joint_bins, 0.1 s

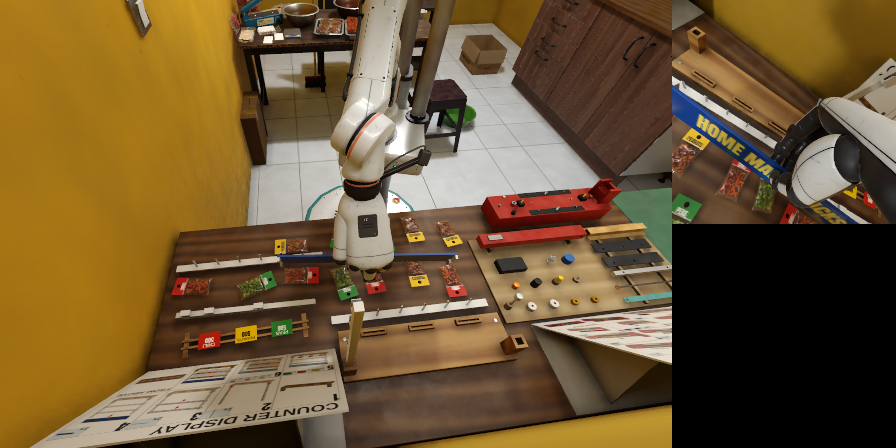R joints 1 18 96 -5 55 -35, 644 30 169, -28 -5 -96, 92 25 -29, 1, tips 22 52 176, 33 74 177, 9 72 178, -14 60 79, -31 60 72. Torso joints 473. Base. Camera 999 11 743, -60 -9 -79, -16 99 1

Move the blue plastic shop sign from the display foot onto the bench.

136 130 125 125 135 119 0 128 128 128 128 128 128 128 128 128 128 128 128 128 128 128 128 128 128 128
